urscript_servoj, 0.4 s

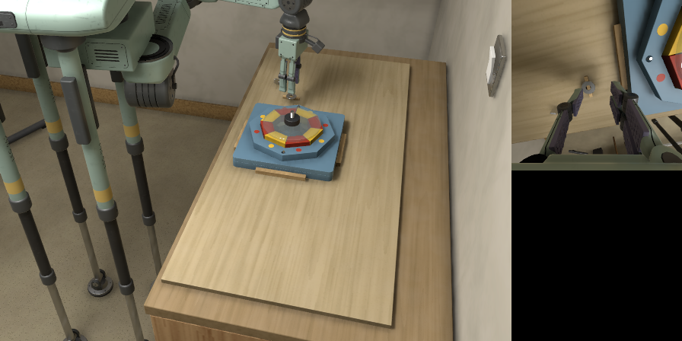R joints -93 106 74 119 68 96 -8, 569 201 942, 0 0 -100, -35 -94 0, 46. Torso joints 614. Base. Camera 616 -1156 1771, -8 76 -65, 99 11 0
servoj([-1.6245, 1.8418, 1.2934, 2.0742, 1.1949, 1.6738, -0.1449])
rq_move(158)
set_torso([0.614])
set_base([0.000, 0.000, 0.0000])

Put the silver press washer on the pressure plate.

servoj([-1.6522, 1.8156, 1.3509, 2.0739, 1.2470, 1.6403, -0.1872])
